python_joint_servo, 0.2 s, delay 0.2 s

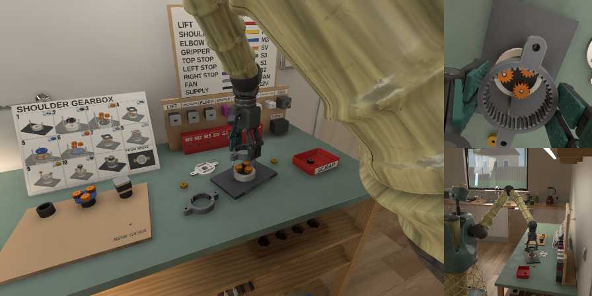R joints 140 17 -89 125 -126 52 -153, 160 -733 934, 0 0 -100, 42 -91 0, 73. Torso joints 527. Camera 365 -162 1263, -20 -86 -47, -97 24 -3
arm.servo_j([2.449, 0.303, -1.546, 2.183, -2.202, 0.901, -2.678])
arm.gripper.move(0.073)
torso.move(0.527)

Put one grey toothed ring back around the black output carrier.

arm.servo_j([2.449, 0.317, -1.533, 2.186, -2.188, 0.882, -2.687])
arm.gripper.move(0.064)
